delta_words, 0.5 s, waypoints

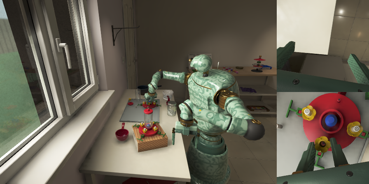R 80 657 1365, -15 92 36, 92 0 39, 30. L 234 591 694, -4 99 -12, 97 0 -26, 110. Base. Camera 1525, -1 37 93, 100 4 0

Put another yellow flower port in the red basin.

R down 9 tipaway 0 close 8 L right 0 B500500500
